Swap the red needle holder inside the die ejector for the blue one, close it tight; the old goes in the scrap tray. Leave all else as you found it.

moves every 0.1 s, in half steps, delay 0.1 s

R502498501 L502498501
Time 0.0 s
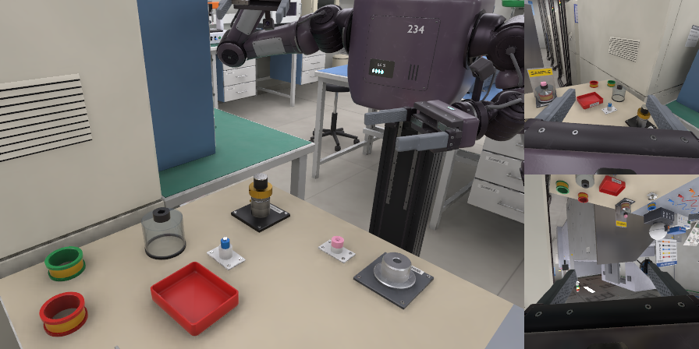C526 R494511455479534408598503479110e480540559 L548550397401507485485500599110e662592444

B500505500
R504500502 B500516500
B500526500
B500526501
B500516501
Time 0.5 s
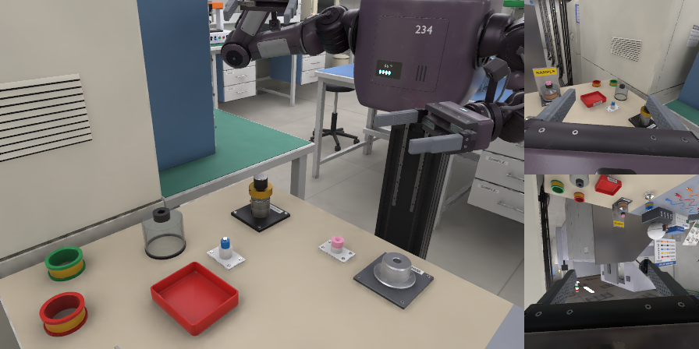C526 R501511449479534408598504479110e486540553 L556550390401507484484500599110e669592438

hold
hold
hold
hold
hold
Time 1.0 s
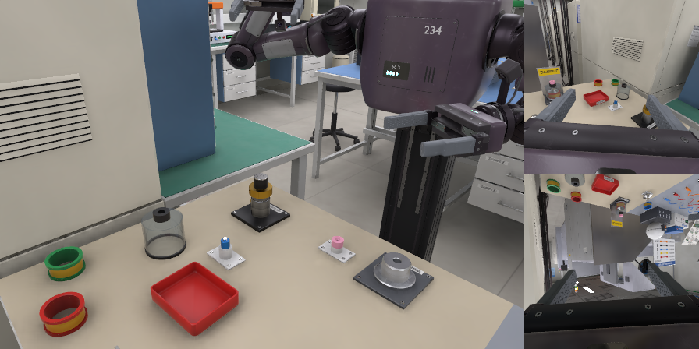C526 R501511450479534408598503479110e487540552 L555550391401507485484500599110e669592437

hold
L504500500
hold
hold
R503508499508502497460e503460526
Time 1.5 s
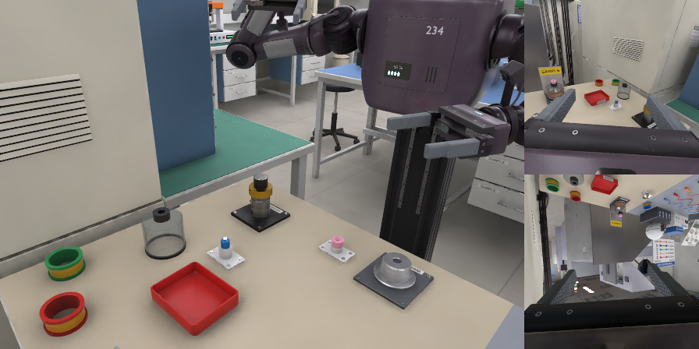C526 R501511449479534408598503479110e487540552 L556550390401507484484500599110e669592437

R505518494519504494500e505418545
R501528494522506491500e499428520
R496542489523506489500e486464475
R496556480525506490500e482472460 Le499502497
R496564476527506491500e486464466 Le497500496
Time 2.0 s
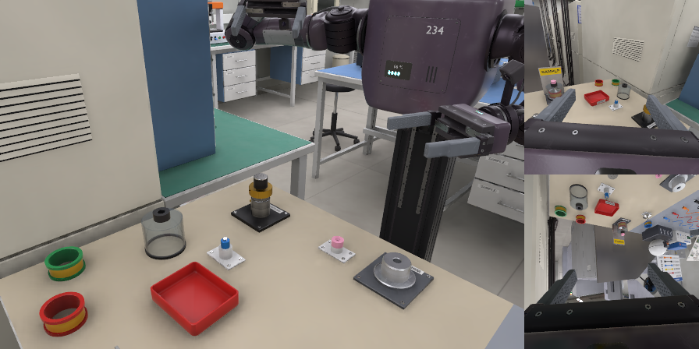C526 R501521446479553418597500475110e486525553 L556550390401507484484500599110e669592437

R500568478528508489500e489458468
R501572480529508487500e492456462
R501574480530508488500e492454458
R500576478533508487500e492454445
R498578477534508486500e493460438
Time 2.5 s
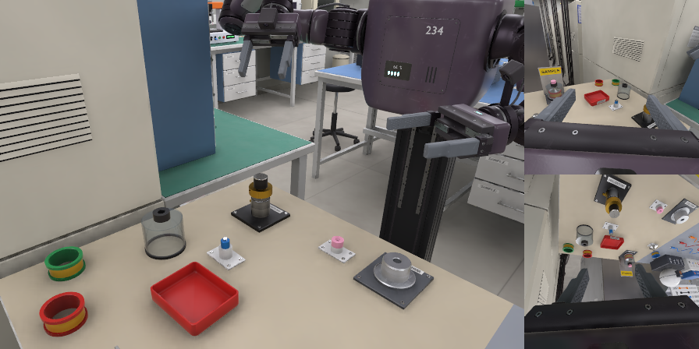C526 R500541439481576438594497467070e483513542 L556550390401507484484500599110e669592437

R497578479534508486500e497462434
R499576479535508488500e500462428
R502572479533508487500e504464424
R503572477531508486500e507472423
R501572476530508488500e512472421
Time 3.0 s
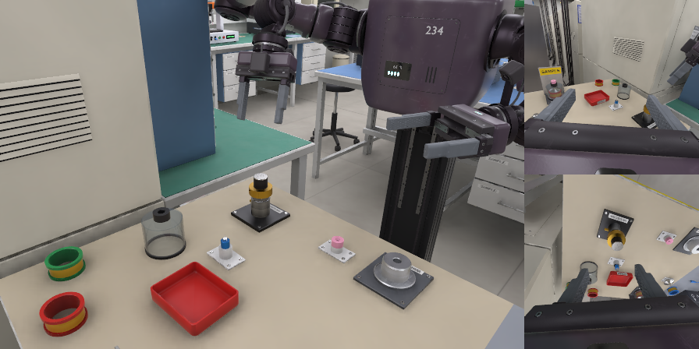C526 R499565431490595470591497458070e483503523 L556550390401507484484500599110e669592437

R499568475529508490500e518470418
R499558475528506489500e524470420
R501548480526506488500e530472421
R500532487525506490500e533476425
R500518491522506491500e532482435
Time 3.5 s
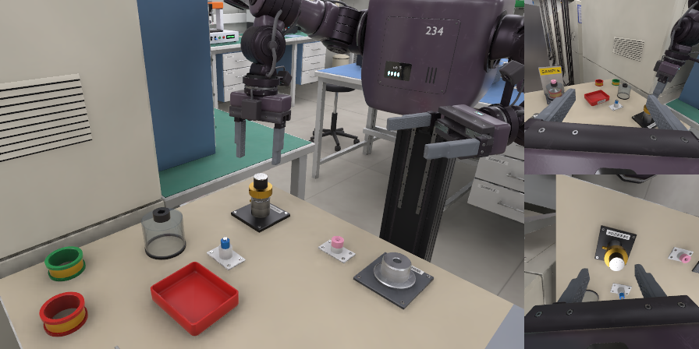C526 R499578425499600497588500452070e490496502 L556550390401507484484500599110e669592437

R502508496513504495500
hold
hold
hold
hold
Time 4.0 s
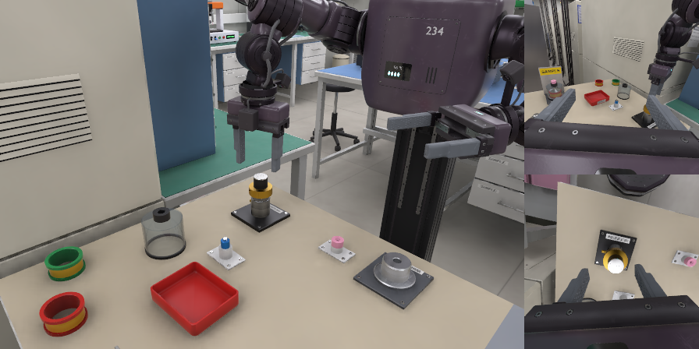C526 R499579425500600500587500451070e493494497 L556550390401507484484500599110e669592437

hold
R501498503
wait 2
R503500504498502499494
R504512500498514499500e503498495
R505528498500528500500e504502487
R506538496500534500500e501514485
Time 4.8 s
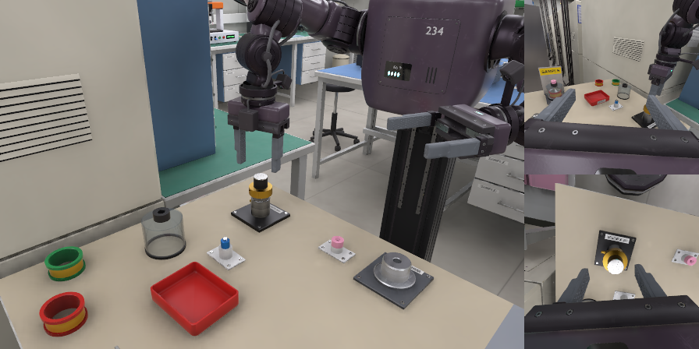C526 R499581425500600500583500444070e493494497 L556550390401507484484500599110e669592437

R505544498500534500500
R504540500500534500500
R502534501500534500500
R501526503498534499500
R501518503497530501500
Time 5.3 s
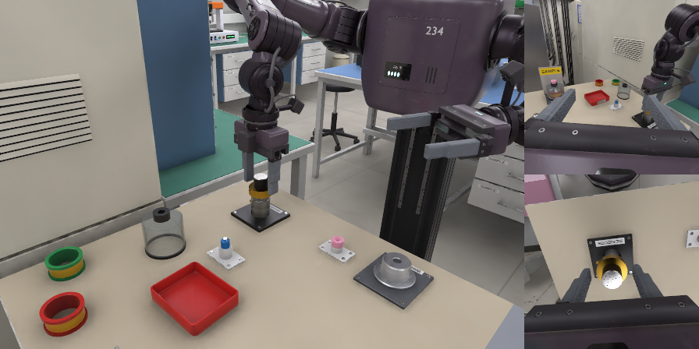C526 R500592424500600500561500421064e491501495 L556550390401507484484500599110e669592437

R501508503500518500500
R501500503500506500500
hold
R501498503500500500471
hold
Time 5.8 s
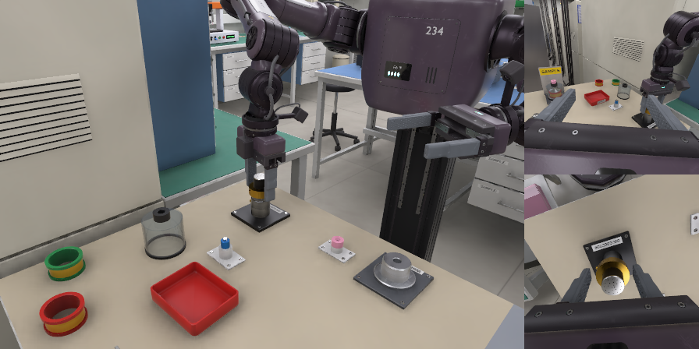C526 R500593424500600500551500414064e491502495 L556550390401507484484500599110e669592437

hold
R502500501
hold
hold
hold
hold
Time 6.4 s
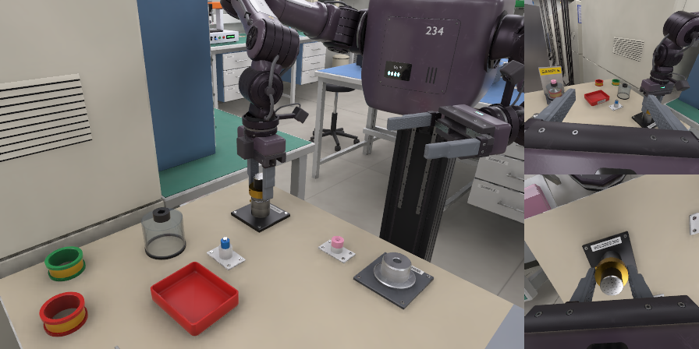C526 R500593424500600500551500414047e491502494 L556550390401507484484500599110e669592437

R500498504500492500500
R500498504500456500500
R500498504499416502500
R500498504499398502500e512476493
R500498504500396500500
R500498504500396500500
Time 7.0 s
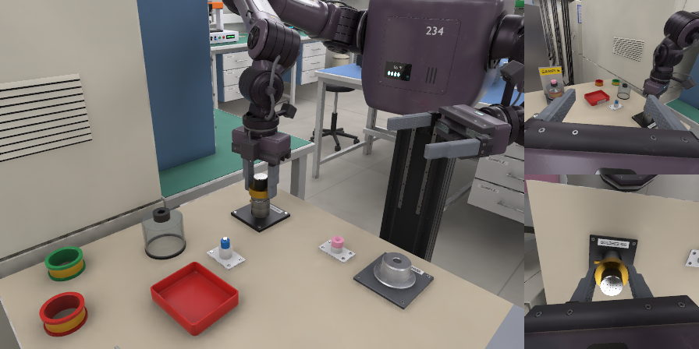C526 R500593424500600500595500468047e493498494 L556550390401507484484500599110e669592437

R500498504500396500500
R500498504500396500500
R500498504500396500500e507490495
R500498504500396500500
R500498504500396500500e502500496
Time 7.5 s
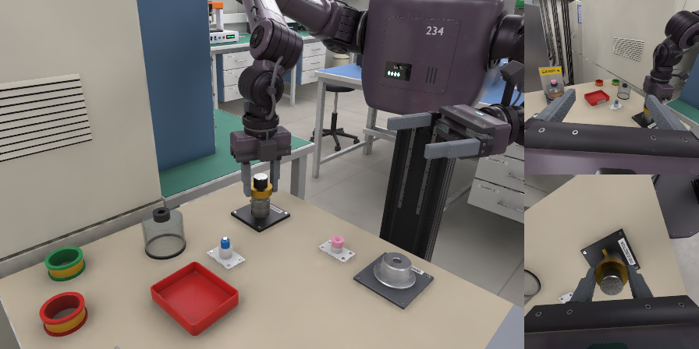C526 R500593424500600500585500553047e495493493 L556550390401507484484500599110e669592437

R500498504500398500500e496508498
R500498504499398502500
R500498504500398500500e507492495
R500498504498404499500
R500498504498440499500
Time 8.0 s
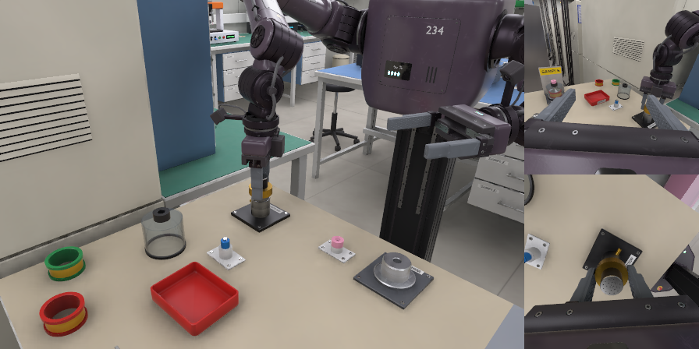C526 R500593424500600500496500600047e496492493 L556550390401507484484500599110e669592438

hold
R500498504499496502500
hold
hold
R500498504500502500510
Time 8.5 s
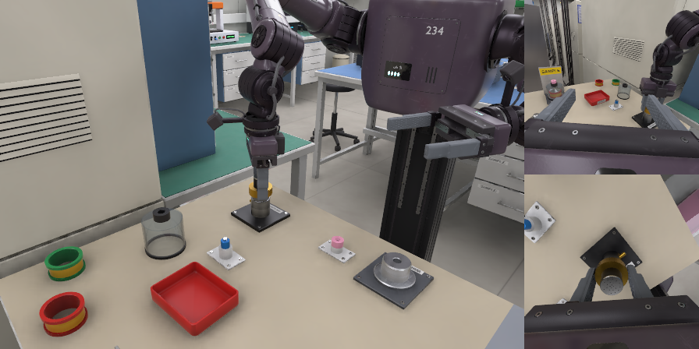C526 R500593424500600500486500599047e496491493 L556550390401507484484500599110e669592438

hold
hold
hold
R499498502498508499500
R500498500498546499500
R500500500500588500500
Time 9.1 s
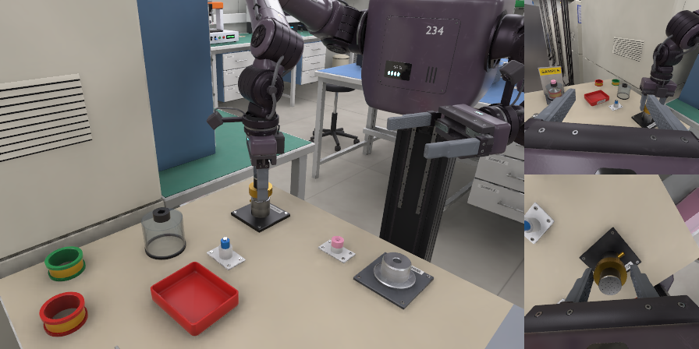C526 R500593424500600500494500600057e495493493 L556550390401507485484500599110e669592438

R501500503500606500500
R501498503500608500500
R501498503500608500500
R502500501500608500500e493522496
R502500501500608500500
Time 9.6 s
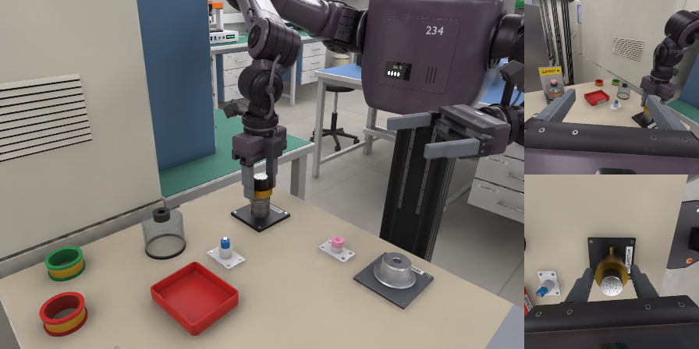C526 R500593424500600500586500551057e492499494 L556550390401507484484500599110e669592438

R501498503500608500500
R501498503500608500500e499506497
R501498503500608500500
R501498503500608500500e504496496
R501500503500608500500
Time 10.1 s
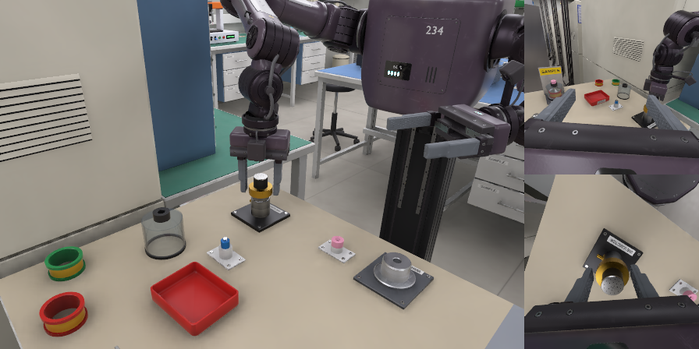C526 R500593424500600500592500461057e491501495 L556550390401507484484500599110e669592437

R502498501500608500500e504494496
R501500503500608500500
R501498503500608500500e502500496
R501500503500608500500e502500496
R502498501500608500500e503498495
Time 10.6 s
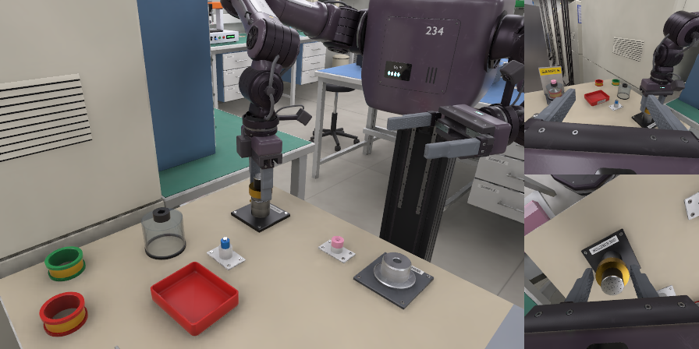C526 R500593424500600500515500401057e491501495 L556550390401507484484500599110e669592437

R501498503500608500500e502500496
R499498502500608500500e499506497
R499498502500608500500e502500496
R501498503500608500500e502500496
R504498502500608500500e502500496
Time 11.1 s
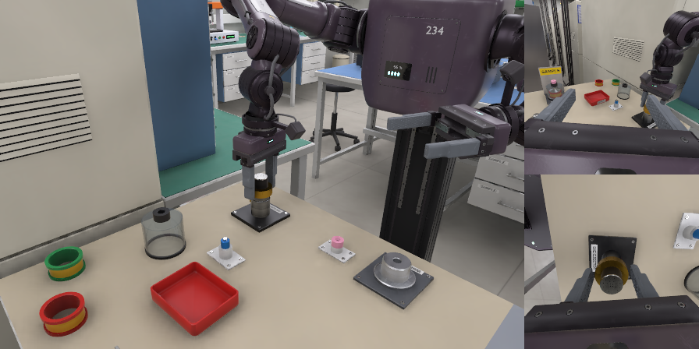C526 R500593424500600500417500445057e491501495 L556550390401507484484500599110e669592437

R501500503500608500500e502500496
R499500502500608500500e502500496
R501498503500608500500
R501498503498608499500e501500498
R501500503498608499500
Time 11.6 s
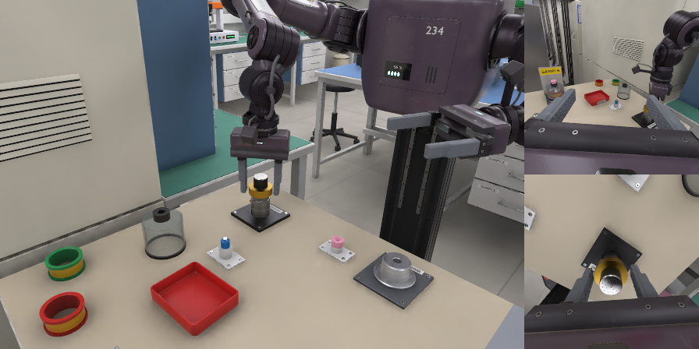C526 R500593424500600500406500534057e491501495 L556550390401507484484500599110e669592437

R501498503501600498500e497512496
R501498503501562498500
R502500501500522500500
hold
R501498503500500500478
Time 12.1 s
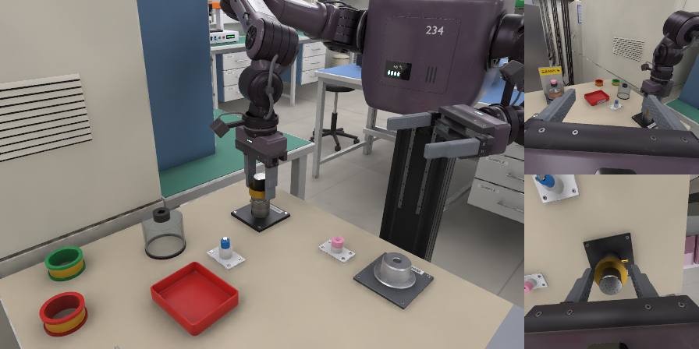C526 R500593424500600500441500581057e490503495 L556550390401507484484500599110e669592438

hold
hold
hold
hold
hold
R498498504499492502500
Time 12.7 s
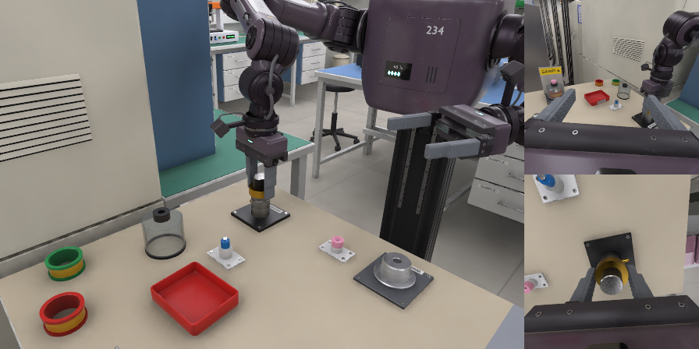C526 R500593424501600500441500580047e490503495 L556550390401507484484500599110e669592438

R498498504499454502500
R498498504500412500500e510482494
R498498504500394500500
R499498502500392500500
R499498502499392502500e512476493
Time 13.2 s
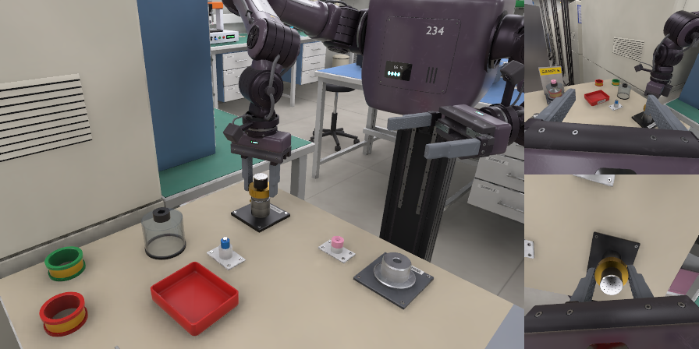C526 R500593424500600500402500519047e492499494 L556550390401507484484500599110e669592437

R499498502499390502500
R500498504500392500500
R500498504499392502500
R500498504499392502500e507490495
R501498503499392502500e502502496
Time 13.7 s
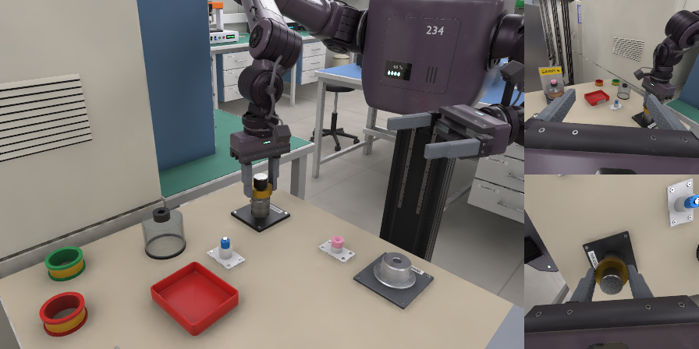C526 R500593424501600500434500425047e494494493 L556550390401507484484500599110e669592438

R501498503499392502500
R501498503499392502500e501500498
R500498504498392499500
R500498504498392499500e498504499
R500498504499390502500e496510500
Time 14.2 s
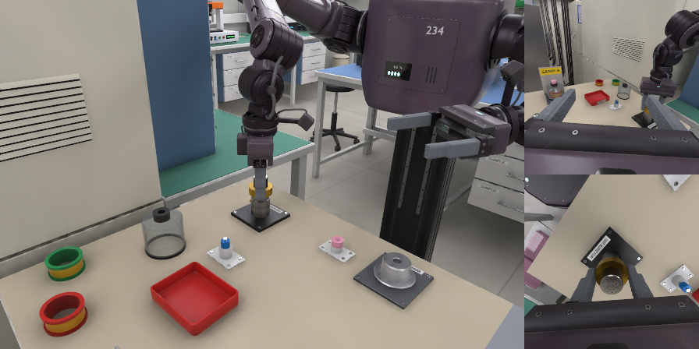C526 R500593424500600500530500405047e495493493 L556550390401507484484500599110e669592438

R500498504498390499500
R500498504500392500500e501500498
R500498504500392500500
R500498504500392500500e498506499
R500498504500392500500
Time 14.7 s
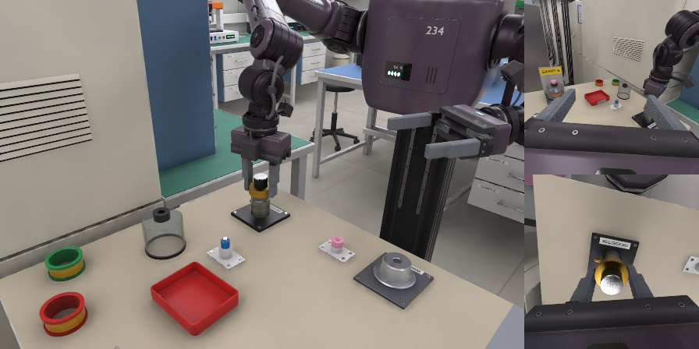C526 R500593424500600500595500468047e495494493 L556550390401507484484500599110e669592438

R500498504500392500500e499504497
R500498504500392500500
R500498504500392500500e499504497
R500498504500392500500
R500498504500392500500e501500498
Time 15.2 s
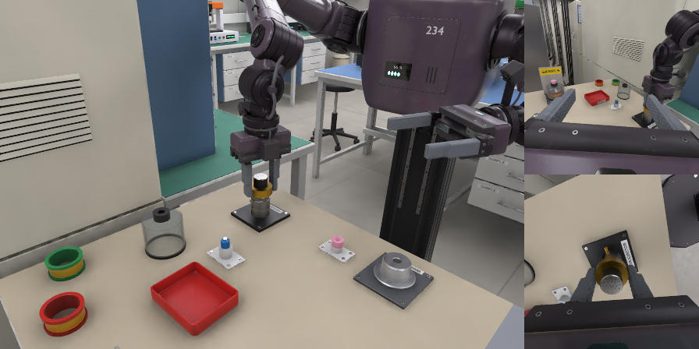C526 R500593424500600500569500572047e495493493 L556550390401507484484500599110e669592438

R500498504500392500500
R498498504500392500500
R498498504500400500500
R498498504500438500500
hold
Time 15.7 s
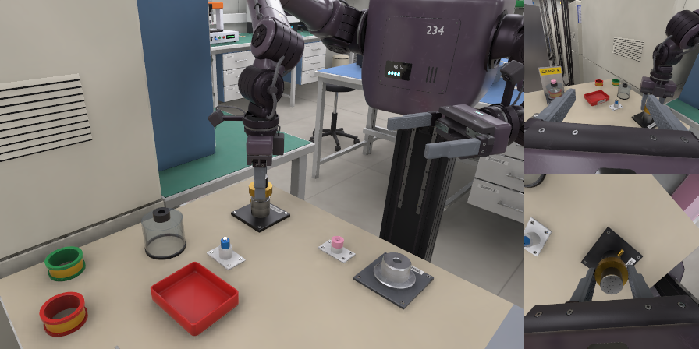C526 R500593424500600500491500600047e497490492 L556550390401507484484500599110e669592438

hold
hold
R498498504500500500510
hold
hold
hold
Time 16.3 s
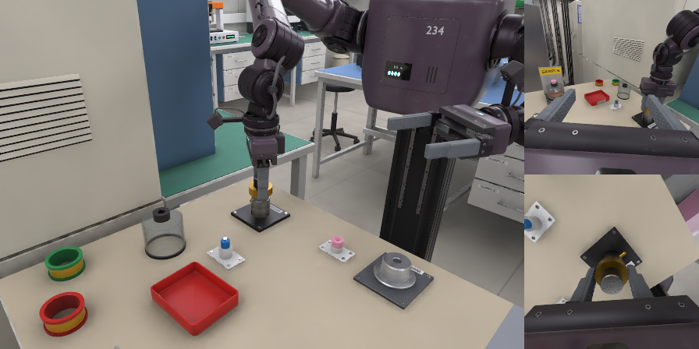C526 R500593424500600500486500599047e497490492 L556550390401507484484500599110e669592438

hold
hold
R501498503499526502500
R502498501499570502500
R501498503500598500500
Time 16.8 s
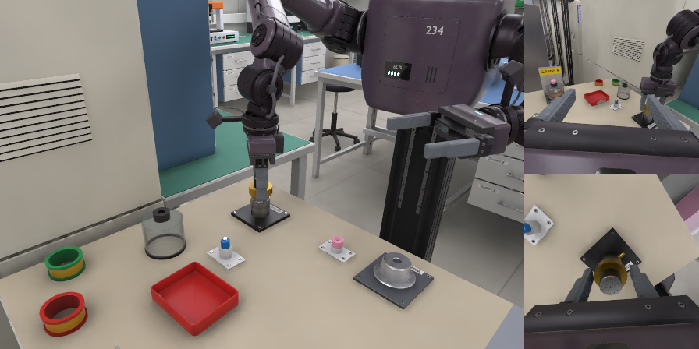C526 R500593424500600500502500600057e496491493 L556550390401507485484500599110e669592438

R501500503498606499500
R501500503498608499500
R501498503500608500500
R501498503500608500500
R501500503500608500500
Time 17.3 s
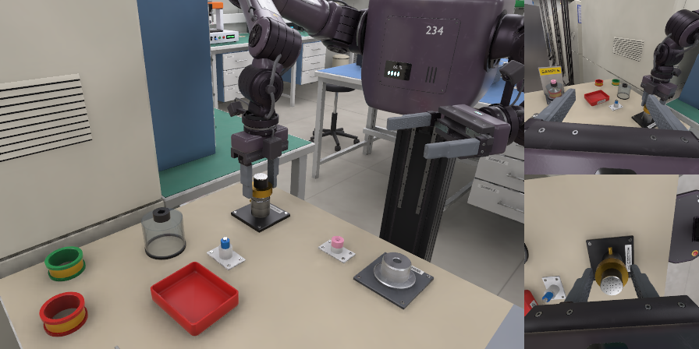C526 R500593424500600500591500542057e492499494 L556550390401507484484500599110e669592438

R501500503500608500500e495520497
R501498503500608500500e499508497
R502498501500608500500e502500496
R502498501500608500500e502500496
R501498503500608500500e502500496
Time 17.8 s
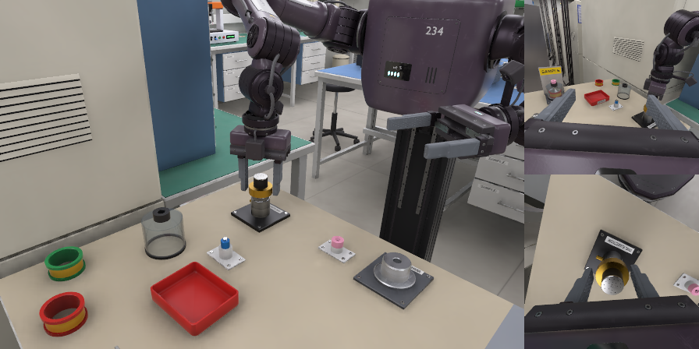C526 R500593424500600500588500452057e491501494 L556550390401507484484500599110e669592437

R499500502500608500500e502500496
R499500502500608500500e502500496
R501498503500608500500
R501498503500608500500e501500498
R501500503500608500500
